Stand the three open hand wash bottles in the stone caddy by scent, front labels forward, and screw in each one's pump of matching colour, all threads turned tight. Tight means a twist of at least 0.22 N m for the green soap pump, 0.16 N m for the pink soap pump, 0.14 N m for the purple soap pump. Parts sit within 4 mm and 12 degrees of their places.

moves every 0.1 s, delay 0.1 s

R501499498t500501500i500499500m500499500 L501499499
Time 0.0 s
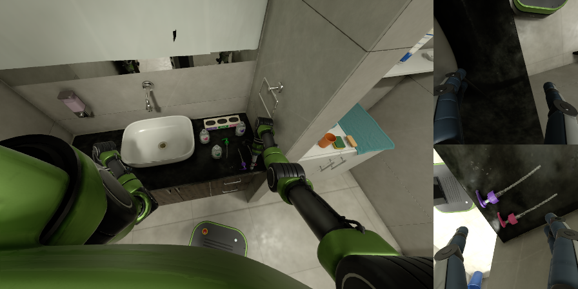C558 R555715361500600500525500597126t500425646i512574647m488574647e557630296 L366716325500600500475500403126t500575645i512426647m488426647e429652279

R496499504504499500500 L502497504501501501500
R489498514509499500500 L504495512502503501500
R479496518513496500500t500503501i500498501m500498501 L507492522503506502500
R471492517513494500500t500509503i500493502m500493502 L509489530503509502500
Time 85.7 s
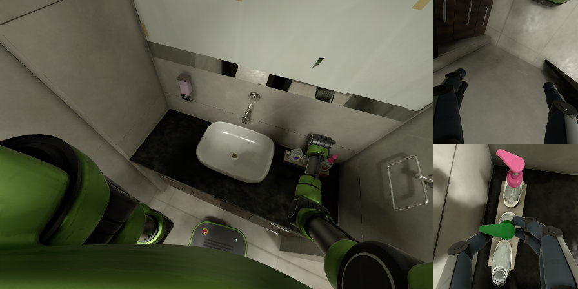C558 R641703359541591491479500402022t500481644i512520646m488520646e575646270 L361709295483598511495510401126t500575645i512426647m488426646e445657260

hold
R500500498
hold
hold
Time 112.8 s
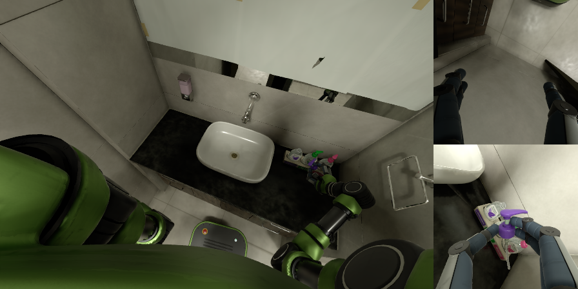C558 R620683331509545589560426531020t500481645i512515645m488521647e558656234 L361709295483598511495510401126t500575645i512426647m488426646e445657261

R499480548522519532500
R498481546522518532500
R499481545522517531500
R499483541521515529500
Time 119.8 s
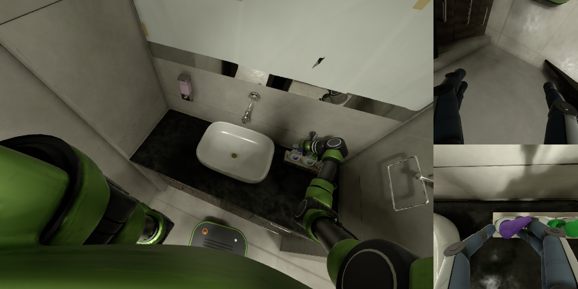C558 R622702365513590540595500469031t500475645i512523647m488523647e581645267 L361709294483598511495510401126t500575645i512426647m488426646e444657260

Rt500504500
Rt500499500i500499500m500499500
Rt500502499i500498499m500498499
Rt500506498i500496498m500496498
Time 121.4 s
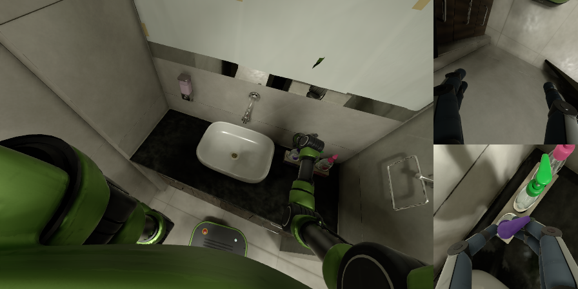C558 R622702366541591509524499403022t500480645i512519646m488519646e570649265 L361709295483598511495510401126t500575645i512426647m488426646e445657261

R500501501501527500500t500502500i500498500m500498500
R500501500500511500500t500499500i500501500m500501500
R500502497498490501500t500498500i500502500m500502500
R501502496497473503500t500497500i500503500m500503500
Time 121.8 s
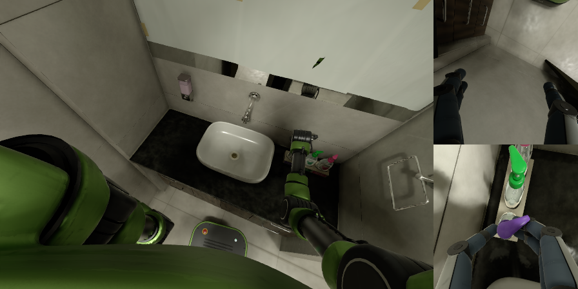C558 R622702367542591495488500401023t500479645i512519647m488520646e568647270 L361709295483598511495510401126t500575645i512426647m488426646e445657260

R502501495496459504500t500496500i500504500m500504500
R501499496496451504500t500495500i500506500m500505500
R501498498495445503500m500504500
R501498498494441502500
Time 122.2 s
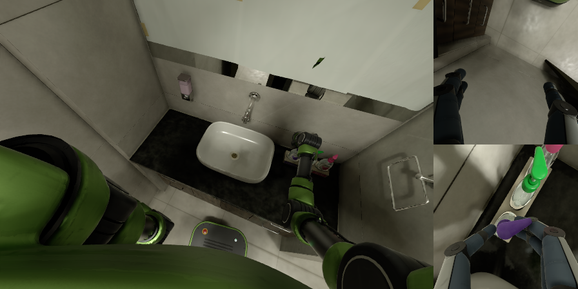C558 R621703366538592507529495404032t500475645i512524647m488524646e570648266 L361709294483598511495510401126t500575645i512426647m488426646e445657260

R501498499493437501500m500502500
R502498499492435500500
R502498499492435498500t500499501
R502498498493436497500
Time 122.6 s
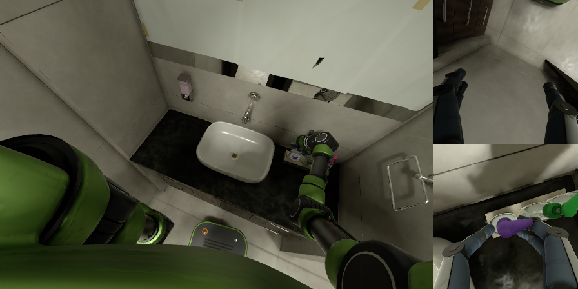C558 R621703366526594523585489449037t500472645i512527647m488527646e578645270 L361709295483598511495510401126t500575645i512426647m488426646e445657260

R501498497494439496500
R501498497494443495500t500503500i500497500m500497500
R500498498496449495500t500506500i500495500m500496501
R500498499497455495500i500495500
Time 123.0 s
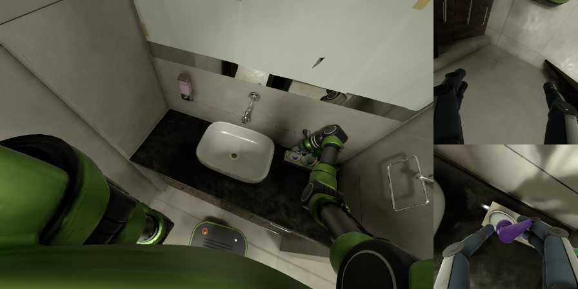C558 R622703365511595529596483522037t500472646i512527647m488526646e586636281 L361708294483598511495510401126t500575645i512426647m488426646e444656260

R500499499498470497500t500506500i500495500m500495500
R500499499499488498500t500505500i500495500m500494500
R499499499500510499500t500504499i500497499m500497499
R499499499500527499500t500506498i500495499m500495499
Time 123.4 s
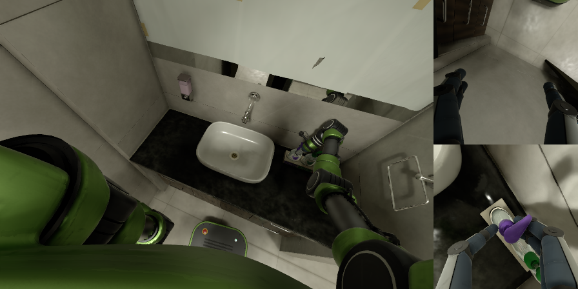C558 R622703365503596529579480558025t500479646i512521647m488521647e589629287 L361709294483598511495510401126t500575645i512426647m488426646e444656260

R498499499500540500500t500509497i500494498m500494498
R497499500500548500500t500508497
R497499501500554500500t500508497i500493498m500493498
R498499501500558500500
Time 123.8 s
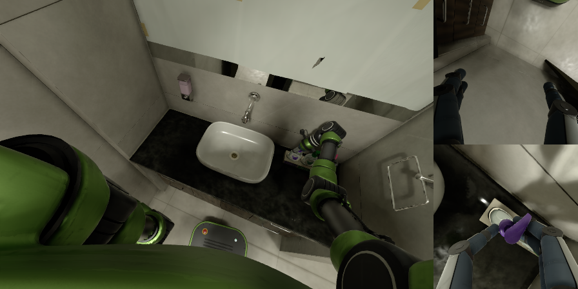C558 R622703366515596525595479522022t500481645i512520647m488520647e586635282 L361709294483598511495510401126t500575645i512426647m488426646e444656260

R498499501501561500500
R499499501501563500500
R499499502501563500500
R499499502501562500500
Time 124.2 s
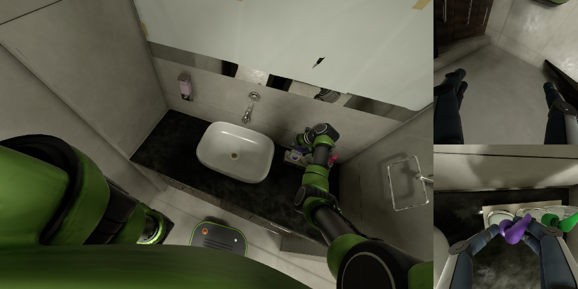C558 R622703366528596509586479454022t500481645i512520646m488520647e580640277 L361709294483598511495510401126t500575645i512426647m488426646e444656260

R500499502501559500500
R500499501501556500500
R501499501500551500500
R501499501500544499500t500506498i500494498m500494498
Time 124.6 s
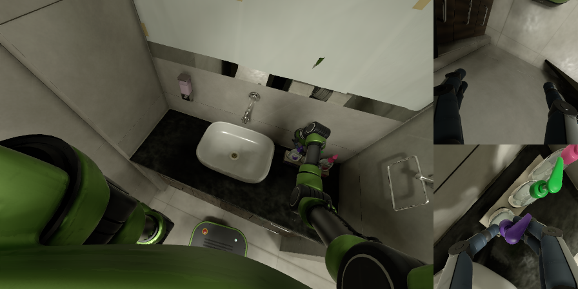C558 R622703366527596488533479408022t500481645i512520646m488520647e577641278 L361709294483598511495510401126t500575645i512426647m488426646e445657260

R500499500500529499500t500502499i500498499m500498499
R499499499501511500500t500499500i500501500m500501500
R499499498501490500500t500498500i500502500m500502500
R499499497500473500500t500497500i500503500m500503500
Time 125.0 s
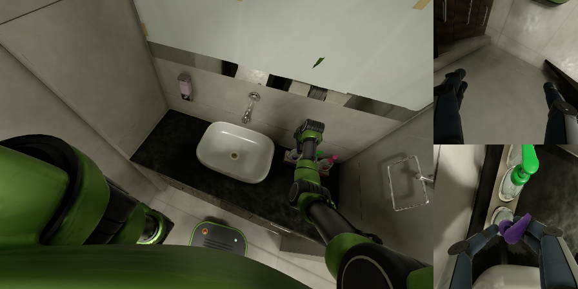C558 R622703367520596479495479402024t500480645i512521646m488520647e576639281 L361709294483598511495510401126t500575645i512426647m488426646e444656260

R499499497500460500500t500496500i500504500m500504500
R499500497500452500500t500494500i500505500m500505500
R499500496500446500500m500504500
R499499497500442500500
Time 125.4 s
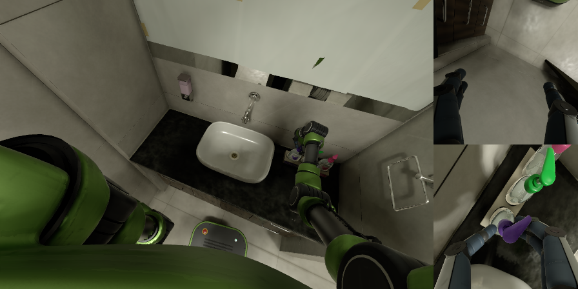C558 R621703366527595489535479409032t500475645i512525647m488524647e576641278 L361709294483598511495510401126t500575645i512426647m488426646e445657260

R500499497500439501500
R501499497500437501500
R501499497501437501500
R501499497501438501500
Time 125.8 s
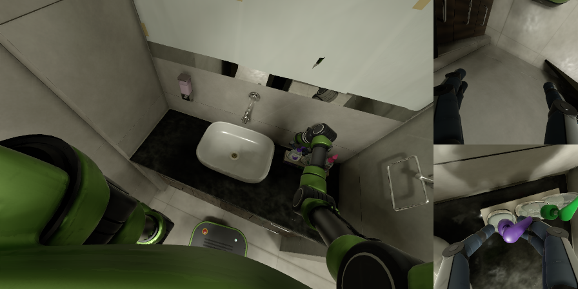C558 R621703366528596509586479454038t500472645i512527647m488527647e580641277 L361709294483598511495510401126t500575645i512426647m488426646e445657260

R501500497500441501500
R502499497500444500500t500502500i500497500m500497500
R502499498500450500500i500498500
R501498498500456500500i500498500
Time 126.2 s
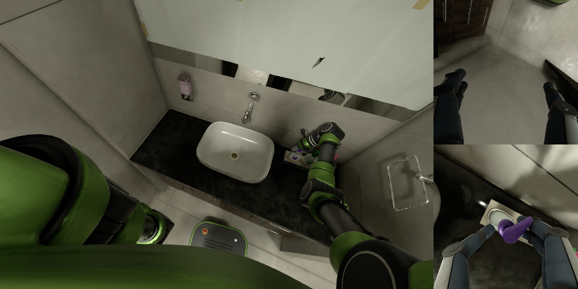C558 R622703366514596526595479524037t500472645i512527647m488526647e586635282 L361709294483598511495510401126t500575645i512426647m488426646e444657260

R500498498499470501500t500501500i500498500m500498500
Rt500505499i500495499m500496499
R500499498500495500500t500501500i500499500m500499500
R500499499m500501500
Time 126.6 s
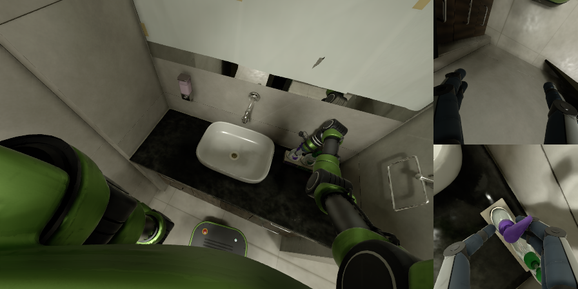C558 R621703365502596529578480560031t500475645i512524646m488523647e589629287 L361709294483598511495510401126t500575645i512426647m488426646e444656260

hold
Rt500502501i500497500m500497500
R499499500500502500500t500504500i500495500m500495500
R499500500500504500500t500504500
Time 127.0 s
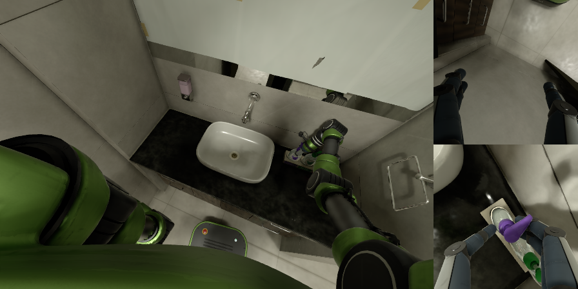C558 R622703365502596529577480560030t500476645i512523647m488523646e589629287 L361709294483598511495510401126t500575645i512426647m488426646e444657260

R498500500500515500500t500502500i500499500m500499500
R498500500500528500500t500504499i500497499m500498499
R498500500500541500500t500507497i500495498m500495498
R498500500500548500500t500507497m500494498
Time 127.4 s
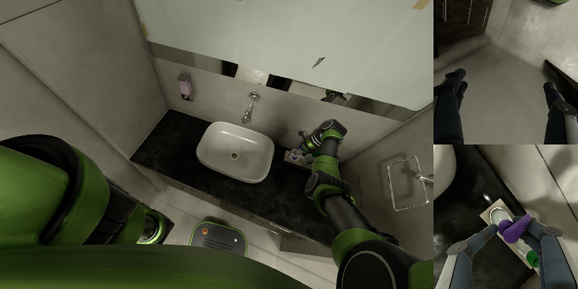C558 R621703366507596528586480548024t500479645i512520647m488520647e588632285 L361709294483598511495510401126t500575645i512426647m488426646e444657260

R497499500500554500500t500507498i500494498m500493498
R497499501500558500500
R498499501501561500500
R499499502501562500500
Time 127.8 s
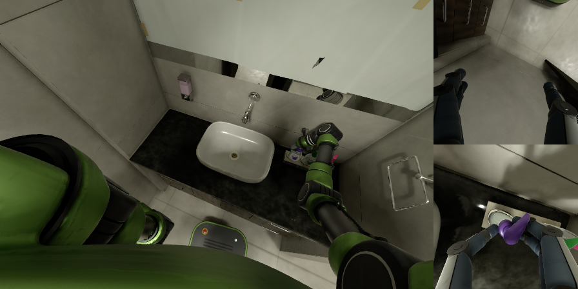C558 R621703366523596518597479488022t500480645i512519646m488519646e583638279 L361709294483598511495510401126t500575645i512426647m488426646e444656260

R499499502501563500500
R499499502500562500500
R500499502501559500500
R500499501501555500500
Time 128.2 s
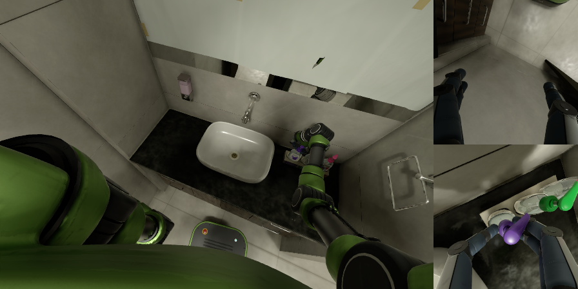C558 R621703367529596498562479425022t500480645i512519646m488519646e578641277 L361709294483598511495510401126t500575645i512426647m488426646e445657260

R501499501501550499500
R501499501500544499500t500506499i500496499m500495499
R500499500500529500500t500502500i500498500m500498500
R499499499500512500500t500499500i500501500m500501500
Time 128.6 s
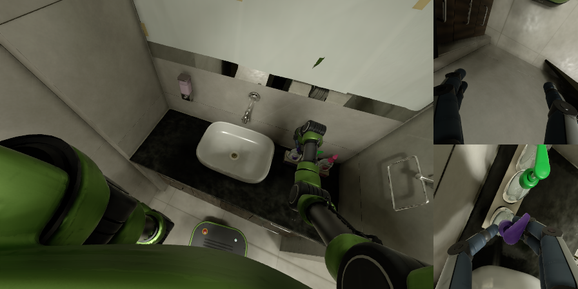C558 R622703367523596481506479402022t500480645i512519646m488519646e576639281 L361709294483598511495510401126t500575645i512426647m488426646e444656260

R499499498500490500500t500498500i500502500m500502500
R499500497500473500500t500497500i500503500m500503500
R499500497500460500500t500496500i500504500m500504500
R499500496501452500500t500495500i500505500m500505500
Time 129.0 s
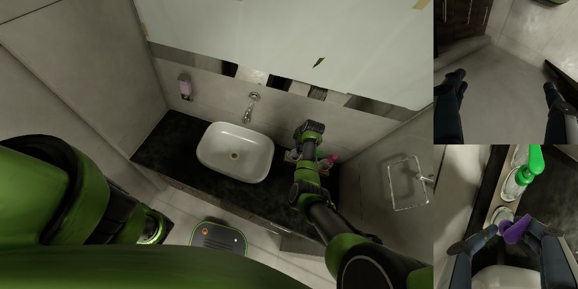C558 R621703367523596481508479403027t500478645i512522646m488521647e576639280 L361709294483598511495510401126t500575645i512426647m488426646e445656260

R499499496501446500500m500504500
R500499496500442501500m500503500
R500499497500439501500t500499500
R501499497500437501500t500499500
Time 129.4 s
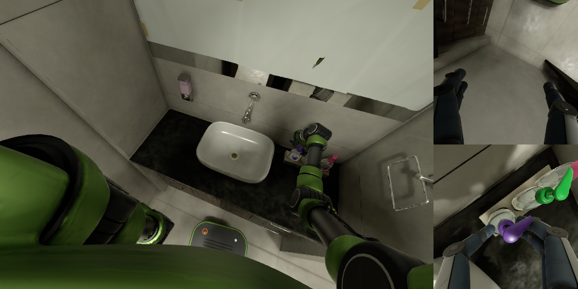C558 R621703366530595498563479426036t500473645i512526646m488526647e577642277 L361709294483598511495510401126t500575645i512426647m488426646e445657260

R501499497501437501500
R501499497501438500500
R501499497500441500500
R501499498500444500500t500503500i500497500m500496500
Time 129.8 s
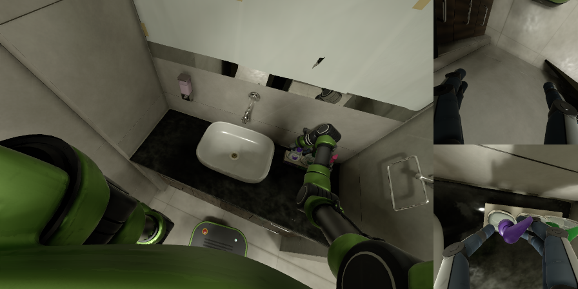C558 R621704366522596519597479490037t500472645i512527646m488527647e583639279 L361709294483598511495510401126t500575645i512426647m488426646e444657260

R501499498500450501500t500505500i500495500m500495500
R501499498500456501500m500495500
R501499498500471500500t500504500i500495500m500495500
R500498499500489500500t500504500i500495500m500496500
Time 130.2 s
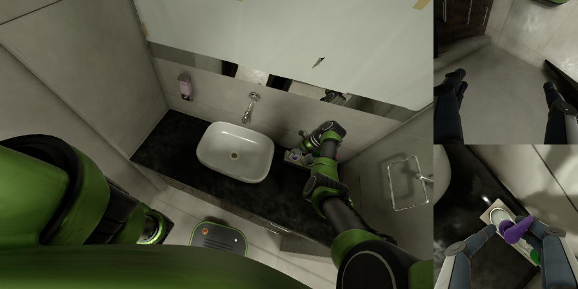C558 R621704366506596529585479549030t500476645i512523647m488523647e588632285 L361709294483598511495510401126t500575645i512426647m488426646e444657260

R499499499499510500500i500498499m500498499
R498499500500527500500t500505499i500496499m500496499
R498499500500540500500t500505498
R498499500500548500500t500506498i500496499m500494499
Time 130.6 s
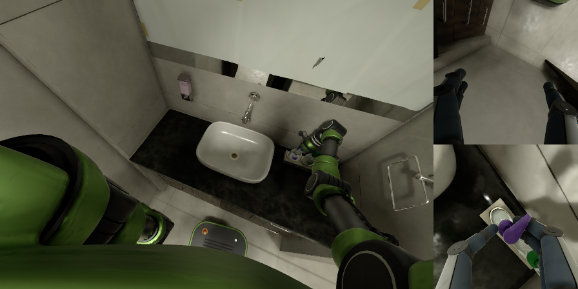C558 R621703366507596528585480548024t500479645i512520646m488520646e588631285 L361709294483598511495510401126t500575645i512426647m488426646e444656260

R498499501500554500500i500496499
R498499501500558500500
R498499501501561500500t500506498i500495499
R498499501501563500500m500494498
